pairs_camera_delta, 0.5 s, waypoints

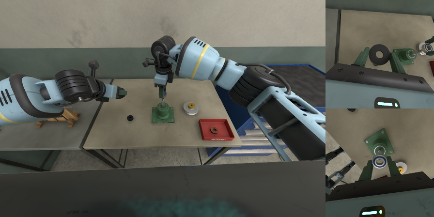R 0 -80 548, -2 64 77, 25 -74 62, 40. L -210 -79 511, 19 -8 98, 97 20 -17, 57. Base. Head -2 50. Camera 559, 0 -64 -77

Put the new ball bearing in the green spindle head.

R: position x=+2 y=+24 z=+27 rotation rx=+0.0 ry=+0.0 rz=+0.0 grip=-12 | L: position x=+0 y=+0 z=-1 rotation rx=+0.1 ry=+0.0 rz=+0.0 grip=-9 | base forward=+0 left=+0 turn_left=+0.0
